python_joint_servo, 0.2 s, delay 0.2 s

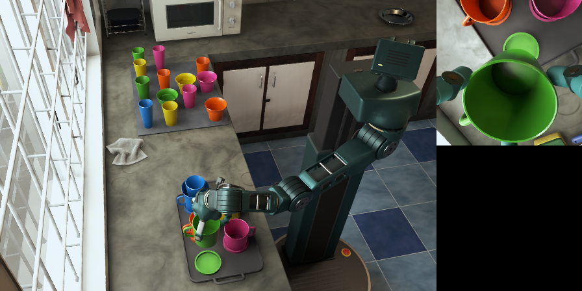R joints 71 71 52 -50 -107 -121, 172 -588 250, -13 -6 -99, 88 45 -14, 82, tips 0 -49 152, 43 25 152, -43 25 152. Torso joints 598. Base. Camera 969 -734 1375, -70 16 -69, 21 98 1
arm.servo_j([1.244, 1.246, 0.910, -0.875, -1.859, -2.110])
arm.gripper.move(0.082)
arm.move_thumb(0.000, -0.049, 0.152)
arm.move_index(0.043, 0.025, 0.152)
arm.move_middle(-0.043, 0.025, 0.152)
torso.move(0.598)
base.move(0.000, 0.000, 0.000)

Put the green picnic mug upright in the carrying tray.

arm.servo_j([1.247, 1.119, 0.985, -0.864, -1.824, -2.071])
arm.gripper.move(0.068)
arm.move_thumb(0.000, -0.039, 0.151)
arm.move_index(0.034, 0.015, 0.151)
arm.move_middle(-0.034, 0.016, 0.151)
base.move(0.000, 0.000, 0.001)
